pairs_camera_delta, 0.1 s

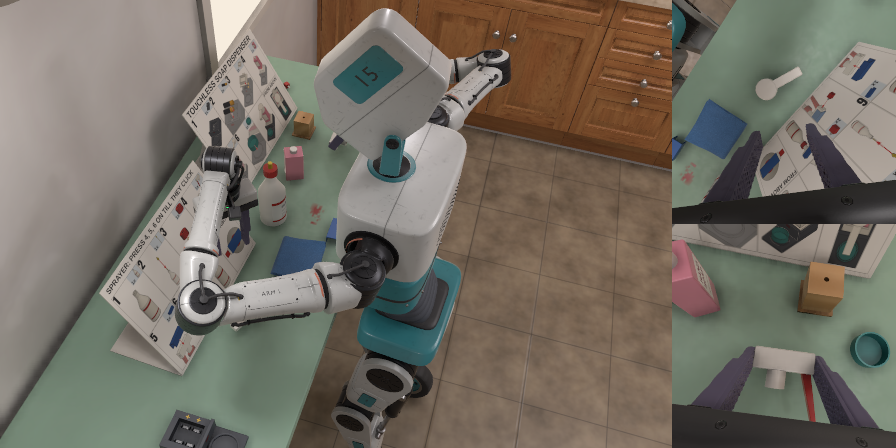R 5 -264 2056, -45 47 76, 29 -72 63, 75. L -237 44 1551, -3 64 77, -87 36 -34, 58. Base. Camera 1457, 3 -64 -76

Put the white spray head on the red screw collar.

R: position x=+0 y=-5 z=-6 rotation rx=+0.1 ry=+0.1 rz=+0.0 grip=-10 | L: rotation rx=-0.1 ry=+0.0 rz=+0.0 | base forward=+0 left=+0 turn_left=+0.0
